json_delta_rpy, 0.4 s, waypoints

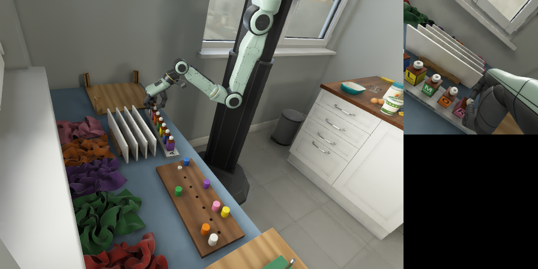R 345 -364 75, 2 -2 -100, 73 -68 3, 4, tips 23 38 128, 24 70 130, 8 52 81, -14 50 72. Base. Camera 1262 152 709, -79 -20 -58, -36 92 17

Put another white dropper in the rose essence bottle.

{"arm": {"position": {"x": 0.0, "y": 0.0, "z": -8.0}, "rotation": {"roll": -0.2, "pitch": -0.1, "yaw": 0.0}, "grip": 0.01, "thumb": {"thumb_x": 0.3, "thumb_y": 2.0, "thumb_z": -0.6}, "index": {"index_x": 0.0, "index_y": -3.0, "index_z": 0.0}, "middle": {"middle_x": 0.0, "middle_y": 0.0, "middle_z": 1.0}, "ring": {"ring_x": 0.0, "ring_y": 0.0, "ring_z": 0.1}}, "base": {"forward": 0.6, "left": 0.1, "turn_left": 0.0}}
